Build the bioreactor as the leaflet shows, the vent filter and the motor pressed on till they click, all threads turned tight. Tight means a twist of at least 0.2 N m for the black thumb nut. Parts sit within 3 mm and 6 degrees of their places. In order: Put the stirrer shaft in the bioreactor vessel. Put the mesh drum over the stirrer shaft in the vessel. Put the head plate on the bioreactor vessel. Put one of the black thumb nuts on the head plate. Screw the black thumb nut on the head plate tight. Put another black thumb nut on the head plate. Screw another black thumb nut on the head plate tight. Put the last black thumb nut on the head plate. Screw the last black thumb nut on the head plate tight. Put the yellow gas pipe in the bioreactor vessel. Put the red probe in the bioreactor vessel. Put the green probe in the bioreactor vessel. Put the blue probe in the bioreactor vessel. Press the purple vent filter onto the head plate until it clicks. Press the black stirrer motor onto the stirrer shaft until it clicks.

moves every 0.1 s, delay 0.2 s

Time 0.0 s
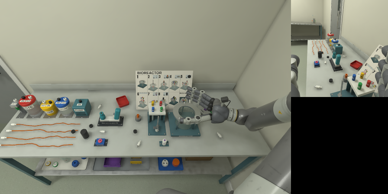C544 R549633366406507534534496594152t500408676i530590678m500590678r470590678e588547293

hold
Ri500503499r500503499
Ri500513494r500513494
Ri500520490r500520490
Ri500528483r500528483
Ri500521485r500521485
Ri500511491r500511491
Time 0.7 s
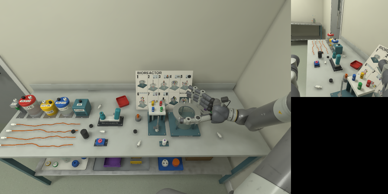C544 R550633366406507534534496594152t500408676i530606671m500590678r470606671e588547293

Ri500505496r500505496
hold
Rt500501500i500507494m500499500r500507494
R500499500t500509500m500491500
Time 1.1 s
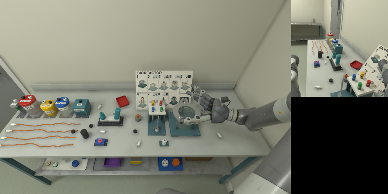C544 R550633366406507534534496594152t500407676i530620661m500590678r470620661e588547293

R500498500t500512500m500488500
Rt500511499m500489499
Rt500509499m500490499
Rt500507500m500489500
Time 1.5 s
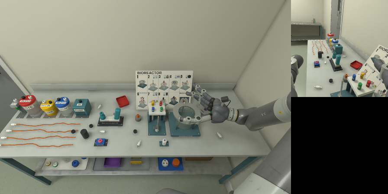C544 R550632366406507534534496594136t500419676i530624657m500578678r470624657e588546292

Rt500507500m500488500
Rt500507500m500488500
Rt500507500m500488500
Rt500508500m500488500 B500500501
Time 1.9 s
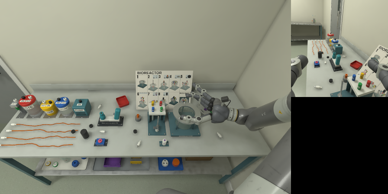C544 R550632366406507534534496594117t500426676i530625657m500566678r470625657e588546292

Rt500508499m500488500 B500500507
Rt500509500m500488500 B500500519
Rt500509500m500488500 B500500532
R498500500t500510500m500488500 B500500543
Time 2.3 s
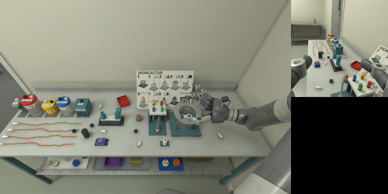C544 R550632366406507534534496594094t500434676i530625657m500551678r470625657e588546292

Rt500510500m500488500 B500500552
Rt500510500m500488500 B500500560
R499500500t500509500m500488500 B500500567
Rt500511500m500488500 B500500572
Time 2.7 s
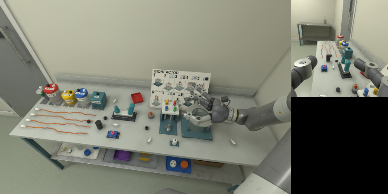C544 R549632366406507534534496594069t500445676i530625657m500537678r470625657e589546291

Rt500512500m500490500 B500500574
Rt500512500m500495500 B500500575
Rt500512500m500496500 B500500573
Rt500513500m500498500 B500500569
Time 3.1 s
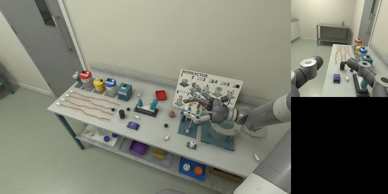C544 R549632366406507534534496594044t500457676i530625657m500524678r470625657e589546291

Rt500513500 B500500563
Rt500502499m500498499 B500500556
Rt500509497i500498502m500485495r500498502 B500500547
Rt500505500i500500499m500501500r500500499 B500500536
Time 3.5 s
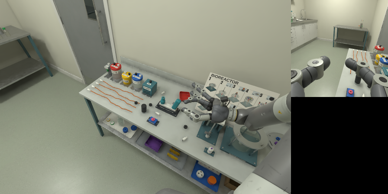C544 R549632366406507534534496594028t500471676i530625657m500522678r470625657e589546291

R501500500t500508498i500499501m500492497r500499501 B500500524
R502500500t500515496i500496503m500484493r500496503 B500500512
Rt500501500i500503497m500501500r500503497
Rt500497502m500511504
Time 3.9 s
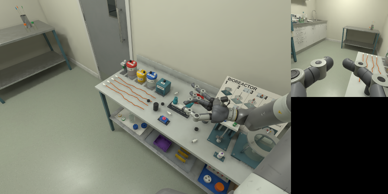C544 R549632366406507534534496594014t500477675i530622660m500514675r470622660e588546292

hold
hold
hold
R501492500
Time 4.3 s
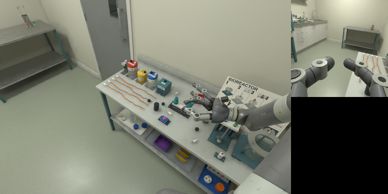C544 R549632366406507534534496594020t500477676i530624657m500520678r470624657e588546292

R503485500500501499500
R512484499499504497500
R523488498498507495500
R536494497497509493500
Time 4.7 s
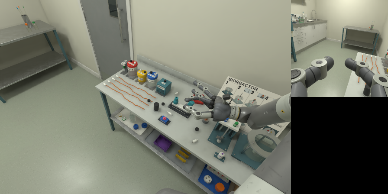C544 R551628366407508535535496593021t500477676i530625657m500521678r470625657e586544290

R545499496496512491500
R550504496494516489500
R551509496492518487500
R551513497491519487500
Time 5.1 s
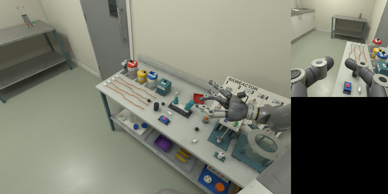C544 R568627365416522550550496587021t500477676i530625657m500521678r470625657e582539283

R551516498490520487500
R549519498488520487500
R547522498487520488500
R546526498487519489500
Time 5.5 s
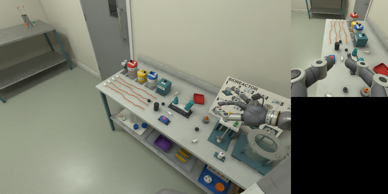C544 R592633364439544566572496569021t500477676i530625657m500521678r470625657e576535277

R544530499487518490500
R537533499488517492500
R528535500490514494500
R518533500493510495500
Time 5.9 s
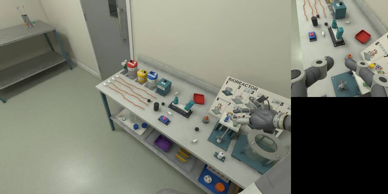C544 R614648363469566568589496545021t500477676i530625657m500521678r470625657e574534278

R508527501495507496500
R502516500497504498500
hold
hold
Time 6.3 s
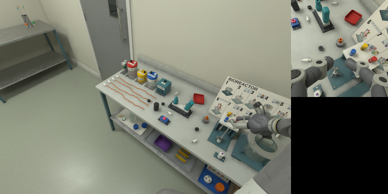C544 R619659363479572566593495535021t500477676i530625657m500521678r470625657e576536281

hold
hold
hold
R499500501
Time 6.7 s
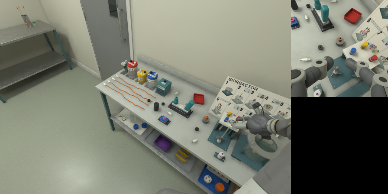C544 R620659363480573565594495535021t500477676i530625657m500521678r470625657e577536282

hold
hold
hold
R500509500
R500519500
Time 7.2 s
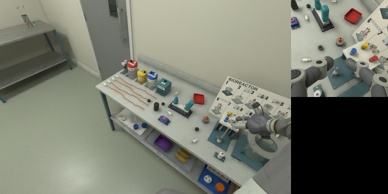C544 R619659363480573565594495535021t500477676i530625657m500521678r470625657e576536282

R500527501
R500531501
R500530500
R500526500
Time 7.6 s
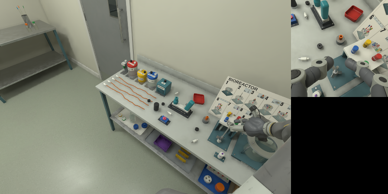C544 R619667363479573565594495535021t500477676i530625657m500521678r470625657e580539285

R500520500
R500514500
R500507500
hold
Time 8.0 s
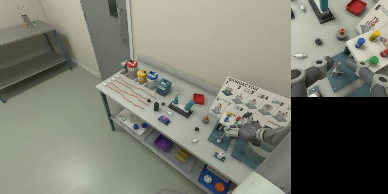C544 R619679363479573565594495535021t500477676i530625657m500521678r470625657e587545290

hold
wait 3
R501499499
hold
hold
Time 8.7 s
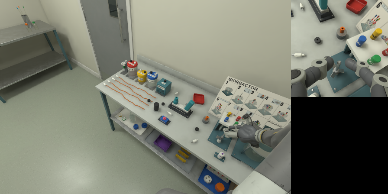C544 R619680363480573565594495535021t500477676i530625657m500521678r470625657e588546291

hold
R499501501t500505500m500496500
R499502500
Rt500505500m500495500
Rt500505500m500495500
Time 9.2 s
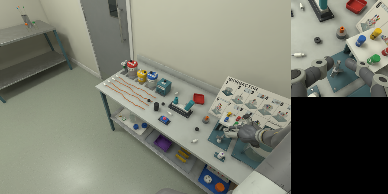C544 R619680363480573565594495535018t500478676i530625657m500519678r470625657e588546291

Rt500505500m500496500
Rt500505500m500495500
Rt500505500m500495500
Rt500505498i500499501m500491497r500499501
